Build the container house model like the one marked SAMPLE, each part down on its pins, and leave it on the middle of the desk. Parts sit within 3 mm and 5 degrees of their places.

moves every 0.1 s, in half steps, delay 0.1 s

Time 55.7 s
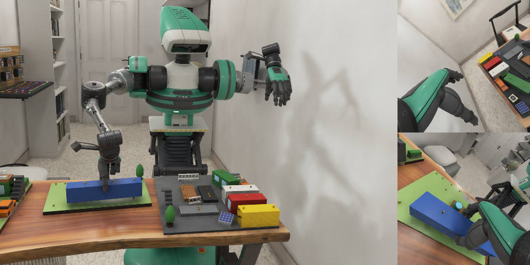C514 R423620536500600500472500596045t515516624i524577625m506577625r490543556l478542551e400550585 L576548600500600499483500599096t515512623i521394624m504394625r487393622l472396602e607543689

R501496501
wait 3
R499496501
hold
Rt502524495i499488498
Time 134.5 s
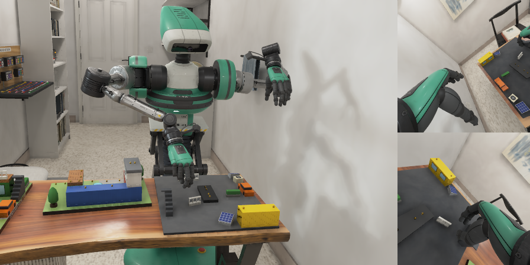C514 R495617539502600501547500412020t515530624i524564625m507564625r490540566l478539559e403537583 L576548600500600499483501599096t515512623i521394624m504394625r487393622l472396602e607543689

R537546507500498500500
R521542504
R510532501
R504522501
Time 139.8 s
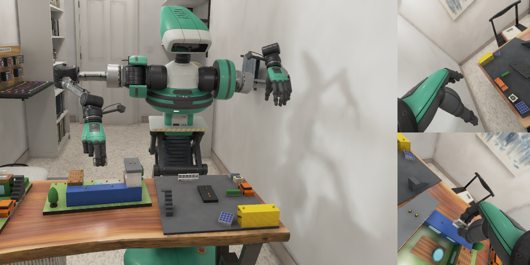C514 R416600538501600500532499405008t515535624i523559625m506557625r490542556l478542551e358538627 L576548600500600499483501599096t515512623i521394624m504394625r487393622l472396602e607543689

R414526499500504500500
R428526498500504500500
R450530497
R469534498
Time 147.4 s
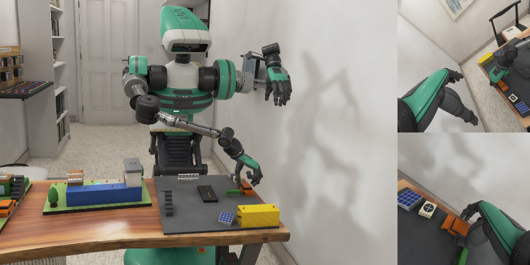C514 R554627573500600502598500521044t515518624i524576625m507576625r490540566l479539560e452562588 L576548600500600499483501599096t515512623i521394624m504394625r487393622l472396602e607543689

R500508500497500500500
R500516500496500499500
R499522501
R497520500
R499518499
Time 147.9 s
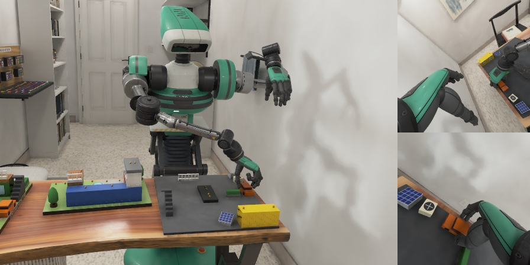C514 R554630573501600500598499521044t515518624i524576625m507576625r490540566l479539560e452563588 L576548600500600499483501599096t515512623i521394624m504394625r487393622l472396602e607543689

R500512500
hold
hold
R500500500t500503500i500497500m500497500
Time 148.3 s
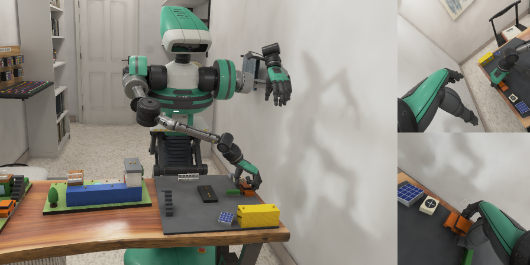C514 R554633573500600500598499521044t515518624i524576625m507576625r490540566l479539560e453565589 L576548600500600499483501599096t515512623i521394624m504394625r487393622l472396602e607543689

Rt500505500i500495500m500495500
Ri500495500m500495500
Rt500504500i500495500m500495500
Rt500504500i500494500m500495500
Rt500502500i500498500m500499500
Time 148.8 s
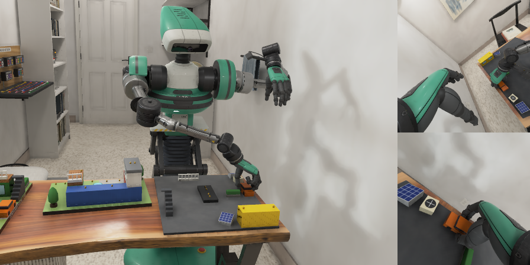C514 R554633573501600500598499521035t515521624i524572626m507572625r490540566l479539560e453565589 L576548600500600499483501599096t515512623i521394624m504394625r487393622l472396602e607543689

Rt500508499i499497499m500497499r500500499l500500499
Rt501514497i499496498m500496498r500500497l500500497
R500496500t501515496i499494498m499494497l501500497
R497484500t501515497i499492499m499492498r500500497
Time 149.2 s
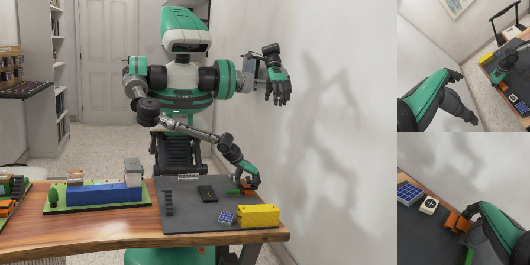C514 R554633573500600500598499521033t515523624i524571625m507571625r490540564l479539558e453565589 L576548600500600499483501599096t515512623i521394624m504394625r487393622l472396602e607543689

R494468500i499491499r500500497l501501497
R486450500500496500500m500492498
R470436502500490500500r500500497
R442438503500480500500i499493498r500500497l500500498e441472472
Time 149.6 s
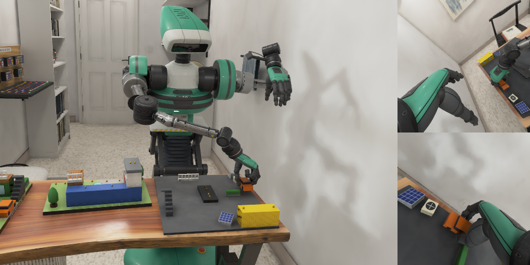C514 R552625573501600500597499523032t515523624i524570626m506570625r490540561l479540555e450562587 L576548600500600499483501599096t515512623i521394624m504394625r487393622l472396602e607543689

R415452506500470500500e423480474
R398464506500464500500r500501497l500500498e414488480
R391470508501460501500e415494489
R388472508501460501500e416494496
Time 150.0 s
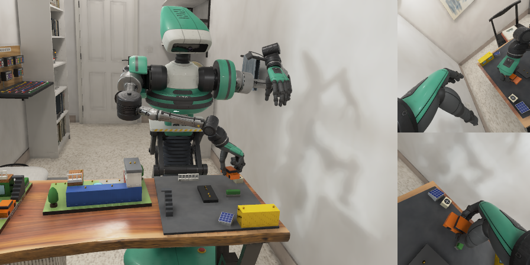C514 R534616574501600499590500543032t515522624i523570625m506570625r491540558l479540552e435558582 L576548600500600499483500599096t515512623i521394624m504394625r487393622l472396602e607543689

R388474508503460500500r499501499l500501499e421494500
R388474508503460500500e424492503
R390474507503460503500e428490507
R390474507501460501500r500502499l500501499e431488509
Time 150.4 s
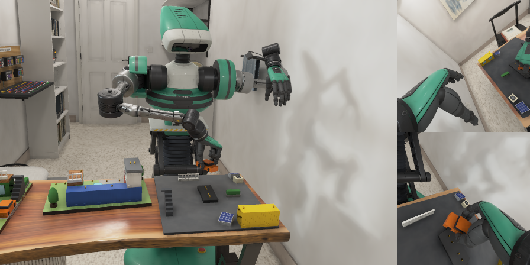C514 R511610576501600499575500567032t515522624i523570625m506570625r490541556l479541551e417556582 L576548600500600499483500599096t515512623i521394624m504394625r487393622l472396602e607543689

R390474507501460501500e433486514
R388474508501460501500e435486516
R388472508501460501500e438484519
R388474508503460503500e440482520
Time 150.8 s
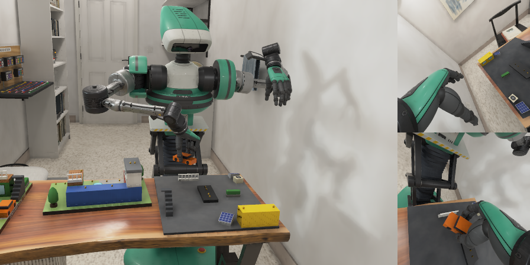C514 R488605577501600499553500585032t515522624i523570625m506570625r490543556l478542551e403553585 L576548600500600499483501599096t515512623i521394624m504394625r487393622l472396602e607543689

R388474505503460503500e443482523
R390474507501460501500e443482526
R388474508501460501500e440480532
R388476508501460501500
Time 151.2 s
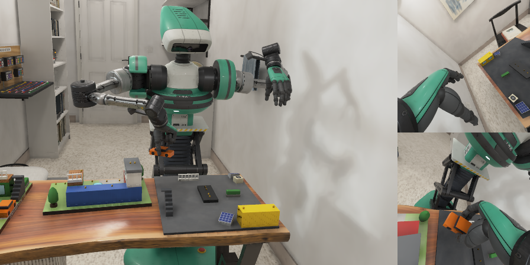C514 R466600579501600499528501596032t515522624i523570625m506570625r490543556l478542551e390550590 L576548600500600499483500599096t515512623i521394624m504394625r487393622l472396602e607543689

R390478507501460501500
R388494508500460503500
R390514507502462504500
R397540508503464503500
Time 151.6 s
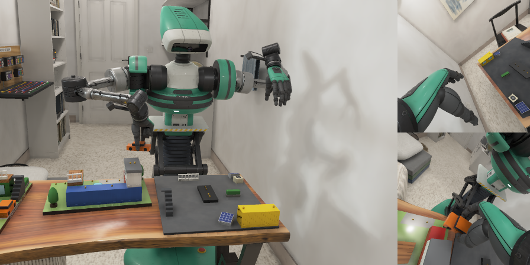C514 R443597580500600499500501600032t515522624i523570625m506570625r490543556l478542551e378547598 L576548600500600499483501599096t515512623i521394624m504394625r487393622l472396602e607543689

R407560506501466501500e465500538
R418570506501470501500
R431570504501476501500
R455572504501484501500
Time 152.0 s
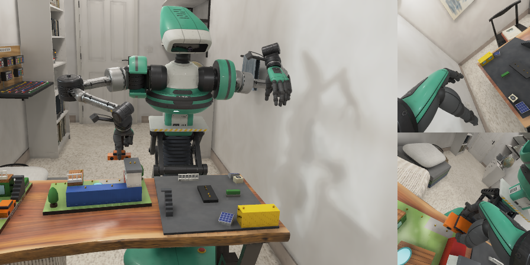C514 R424609581500600500477500597032t515522624i523570625m506570625r490543556l478542551e370547607 L576548600500600499483501599096t515512623i521394624m504394625r487393622l472396602e607543689

R476572502
R490564502499496501500
R497552500
R501536501
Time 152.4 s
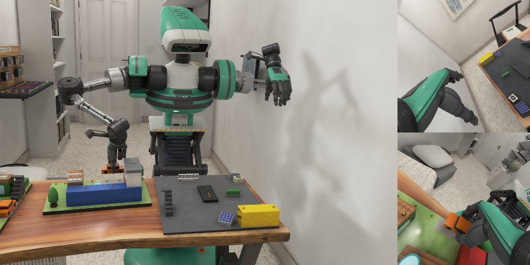C514 R419623582499600500471500596032t515522624i523570625m506570625r490543556l478542551e369550608 L576548600500600499483501599096t515512623i521394624m504394625r487393622l472396602e607543689

R501522501
R500510500
hold
R500500500
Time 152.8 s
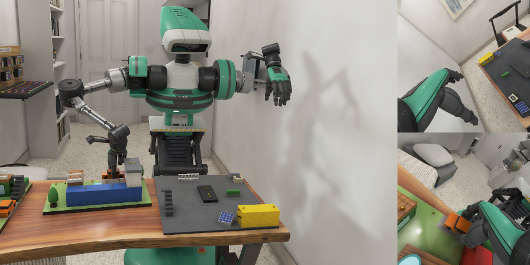C514 R419628582499600499471500596032t515522624i523570625m506570625r490543556l478542551e370552608 L576548600500600499483501599096t515512623i521394624m504394625r487393622l472396602e607543689

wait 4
R500500500
R500504497
R500508494497500500500
R500508494
R500506497
